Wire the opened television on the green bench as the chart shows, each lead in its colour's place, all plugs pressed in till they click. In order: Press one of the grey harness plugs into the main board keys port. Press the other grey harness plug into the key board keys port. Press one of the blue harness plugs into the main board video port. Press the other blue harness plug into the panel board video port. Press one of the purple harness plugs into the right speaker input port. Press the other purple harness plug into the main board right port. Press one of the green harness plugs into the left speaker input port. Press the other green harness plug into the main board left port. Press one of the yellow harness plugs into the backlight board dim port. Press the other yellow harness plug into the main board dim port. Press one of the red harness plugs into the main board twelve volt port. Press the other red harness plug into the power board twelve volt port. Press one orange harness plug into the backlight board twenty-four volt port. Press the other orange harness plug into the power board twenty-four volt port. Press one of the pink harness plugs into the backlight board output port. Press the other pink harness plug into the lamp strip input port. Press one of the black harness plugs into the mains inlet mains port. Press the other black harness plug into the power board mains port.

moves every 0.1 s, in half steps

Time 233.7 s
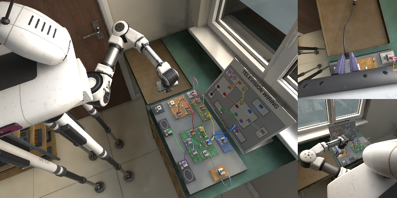C557 R496722409485590540594501534014e450647454

R475516425535500513500e620486418
R474522431531498511500e608486409
R477524442529498511500e594498414
R484520456521500508500
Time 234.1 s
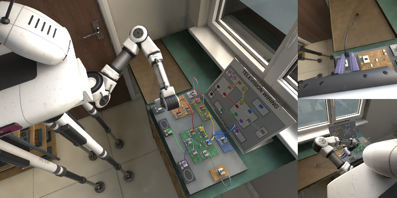C557 R491726395477575562594500535014e474645435

R491514471514500505500
R495508486
hold
hold
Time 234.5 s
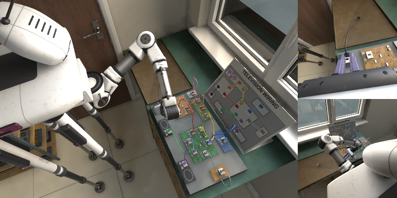C557 R489728391475571566594500535014e480647430

hold
hold
hold
R496510498
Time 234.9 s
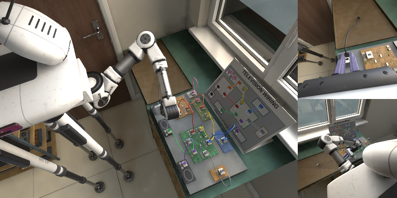C557 R489728391475571566594500535014e480647430

R492522497498500500500
R492528495496500502500
R492528495
R496522498498500500500
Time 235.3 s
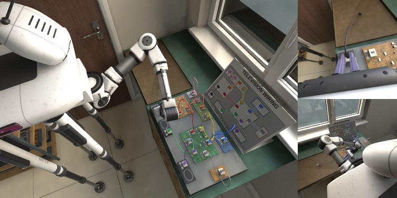C557 R488733390475572565594501535014e481651430

R498514500
R500510500
R500510500
R496508498
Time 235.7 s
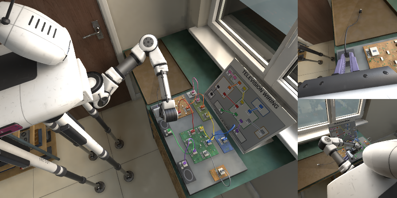C557 R487736390475572564594501535014e482653430

R494508497
R502508500
R510508503
R508510503
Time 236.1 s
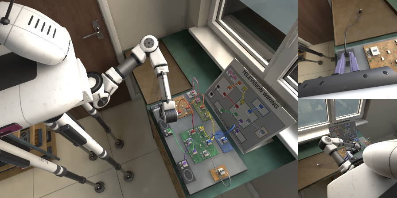C557 R487737390474572565594502535014e482654430

R500510500
hold
hold
hold
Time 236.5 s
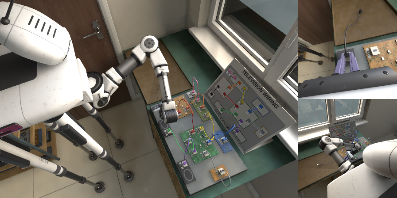C557 R487737390475572565594501535014e483654430

R500510500e500500500
R500514500
R500518500
R500518500
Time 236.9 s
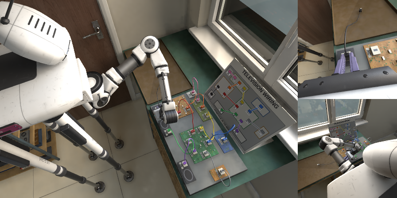C557 R487738390475571565594501535014e483654429

R500514500
hold
hold
R500508502
R500502502494500499513
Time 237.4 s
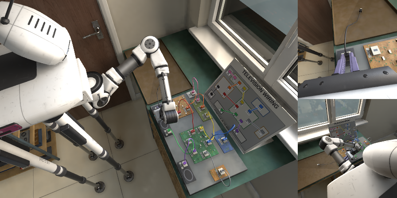C557 R487738390475572565594501535014e483654429

hold
hold
R500500500
R500500500
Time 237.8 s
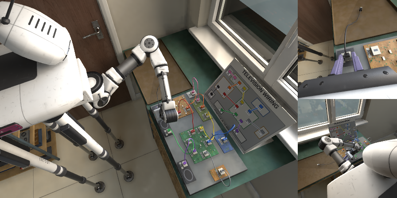C557 R487738390475573564594502535027e482654430

hold
hold
hold
R500490498
R502476498
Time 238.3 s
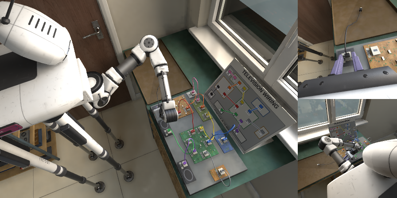C557 R487737390475573564594501535027e482654430

R504458502
R503446510502502500500e477458506
R505444533502504500500e462452519
R509450557502506500500e447456535
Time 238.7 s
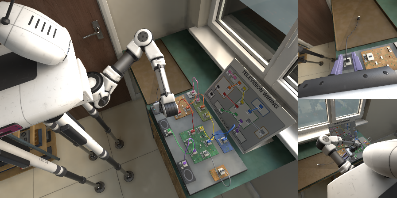C557 R489726395476572565594501533027e477646432

R513464583502506500500e431464550
R513478600502508500500e425472552
R515488608502508500500e421478553
R515494608502508500500e423484547
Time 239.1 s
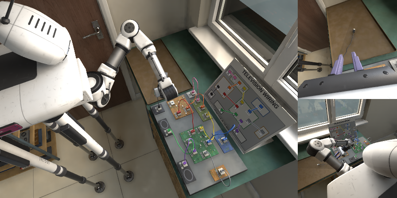C557 R491721416480572566596501528027e461639443

R515502608502508500500e428490540
R515508606502508498500e435494532
R513522600502508498500e442522541
R512538591502508500500e456548544
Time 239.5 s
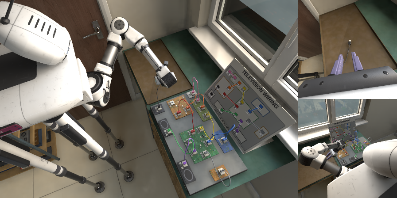C557 R494725438484571568597501522027e446640452

R511554577502506500500
R508560563502506498500
R506550543
R506534527500504500500
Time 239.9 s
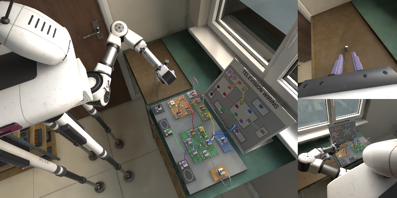C557 R496735451486571569598500519027e442648458

R503518512
hold
R500500500
hold
hold
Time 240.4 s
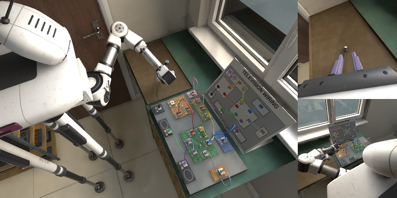C557 R496737452487571569598501518027e442650458

R497506506500506498500
R493512515500514498500
R488520527500522500500e458510516
R485528535500528500500e442524523
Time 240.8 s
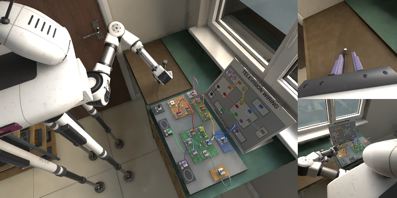C557 R494740456496571571600500506027e437650460

R483532537500532500500e434520522
R483530533500530500500e436522518
R488528523502522500500e450534518
R493526513500512500500e471532511
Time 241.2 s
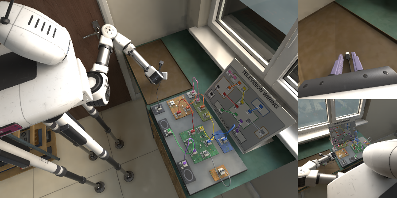C557 R491747462509571570599500487027e424656464

R497522506
R500514502500502500500
hold
hold
hold
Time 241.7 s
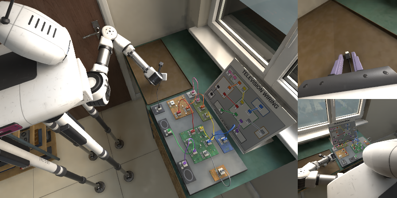C557 R491749462510571570599500485027e423659465

R500502498504494498500
R500504498508488499473
R502504498
hold
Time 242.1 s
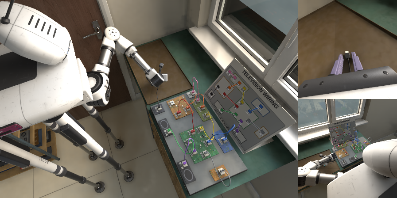C557 R491750462507568573600500490027e426661465

hold
hold
hold
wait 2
R500492500
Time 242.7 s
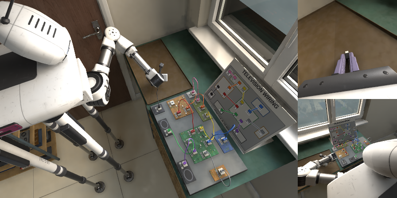C557 R491750462507568573600500491014e426661465

R500482500496498500500
R500468500488496497500
R500456498480496496500
R501450490472496498500
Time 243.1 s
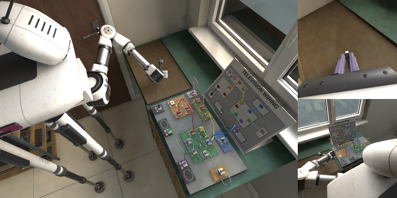C557 R491743462507574567600498493014e420656465

R504448482466494497500
R508450473464492495500
R509454465464492495500
R510458461462492495500
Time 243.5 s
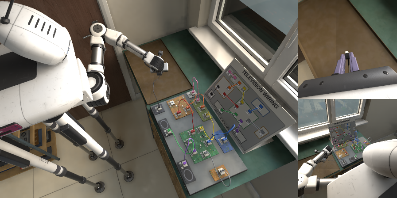C557 R493732456506588547600493499014e411652464

R512458457462492495500e474500500
R512462455462492497500e484504501
R512466453462494497500e488514503
R512476451462494495500
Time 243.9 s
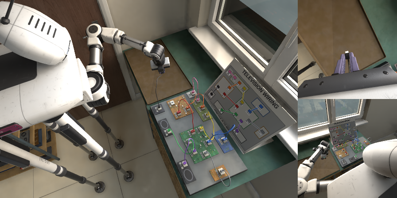C557 R495724446508598520599491507014e406654464

R515486447462492495500
R517494443462492495500
R515498439462492497500e505538508
R515500439464492495500e505538507
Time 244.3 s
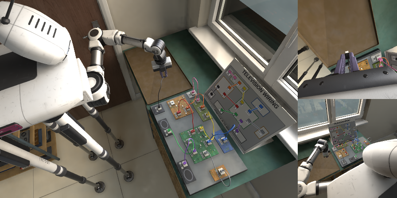C557 R499721434511599493598490516014e406662466

R515502439464492495500e505546507
R515502439462494495500e503554506
R517500439462494495500e499552506
R515502441462492495500e503556506
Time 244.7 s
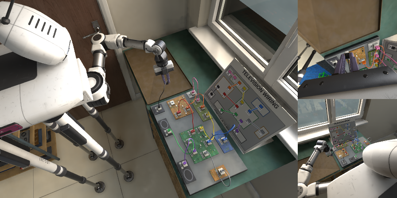C557 R502721421516593467597492524014e407672467

R515502441462492495500e500558502
R517506441462492495500
R515508441462492495500
R515508445464494495500
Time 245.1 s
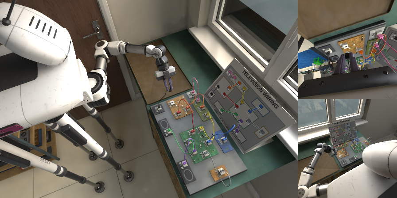C557 R506722408522580444595496531014e407686467

R512508451470494495500e501556492
R509506463478496498500e499538494
R506504476486496499500e496526496
R503504490492498499500e496516498
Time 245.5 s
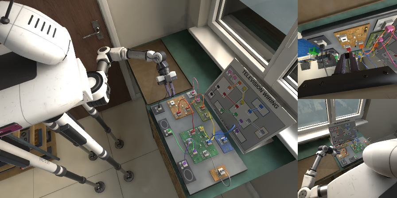C557 R508724400526568432594500535014e407695466

hold
R500500500
hold
hold
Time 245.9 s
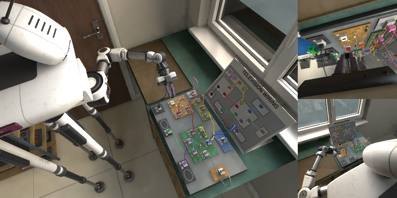C557 R508724399526567431594500535014e407696466

R500516500
R498532498
R498544498498502500500
R498546500
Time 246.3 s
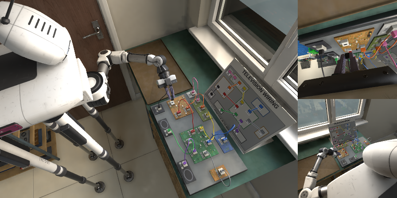C557 R508731399525567430594500534014e407700465

R500536500e498514496
R500522500e498502500
R500514500
R500512500
